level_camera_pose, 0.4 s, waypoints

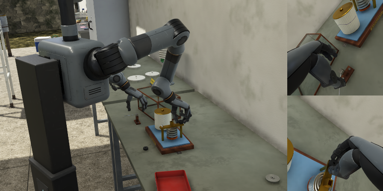R 152 707 1580, 0 100 0, 99 0 17, 19, tips 17 26 123, 25 63 124, 6 61 124, -14 42 56. L -84 745 1859, 1 100 0, -99 1 17, 68, tips 17 -4 124, 27 -89 125, 6 -89 125, -16 -88 121. Base. Camera 837, -2 34 94, 100 6 0
R538677645500600500599500517019t500500500i500500500m500500500r500500500 L479686715501600500401501517068t500500500i500500500m500500500r500500500 B500500500

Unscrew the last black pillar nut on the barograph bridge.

R538675645500600500599500489028t500495500i500506500m500507500r500500501 L479686715501600500401501517069i500499500
